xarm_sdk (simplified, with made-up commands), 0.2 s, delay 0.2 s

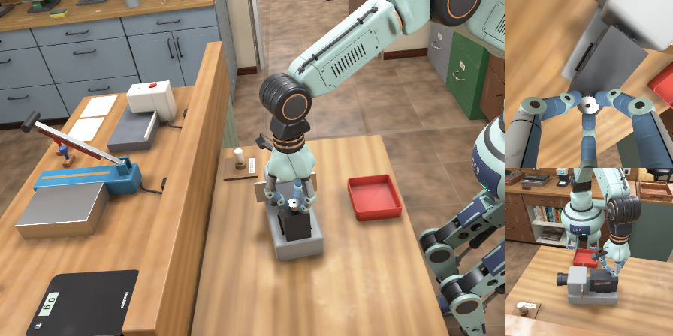R 568 213 956, 0 -1 -100, -99 -13 0, 20, tips 0 -19 146, 15 8 145, -16 9 145. Base. Camera 603 901 1594, 5 -79 -61, -99 4 -13
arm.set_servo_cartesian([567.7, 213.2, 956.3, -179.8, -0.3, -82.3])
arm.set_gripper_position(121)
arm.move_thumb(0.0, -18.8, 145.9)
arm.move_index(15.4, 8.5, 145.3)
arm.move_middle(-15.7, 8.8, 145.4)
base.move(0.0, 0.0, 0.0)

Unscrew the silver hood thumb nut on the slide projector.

arm.set_servo_cartesian([567.7, 213.2, 957.6, -179.7, -0.3, -105.9])
arm.set_gripper_position(178)
arm.move_thumb(0.0, -22.9, 145.9)
arm.move_index(18.9, 10.8, 145.5)
arm.move_middle(-19.6, 10.3, 145.6)
base.move(-0.2, -0.1, 0.0)
